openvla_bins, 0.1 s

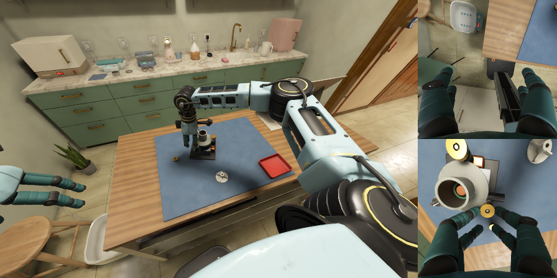R -77 14 630, 0 69 73, 6 73 -68, 20, tips 19 -18 131, 19 18 132, -19 15 131, -19 -15 131. L -329 139 266, 0 69 73, 88 -34 33, 112, tips 19 66 131, 19 -66 131, -19 -66 131, -19 66 131. Base. Head -28 47. Camera 585, 0 -69 -73

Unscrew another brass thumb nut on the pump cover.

129 130 126 129 104 103 6 128 130 127 128 125 126 128 125 126 128 131 126 128 128 128 128 128 128 255 128 128 128 128 128 128 128 128 128 128 128 128 128 128 128 128 128
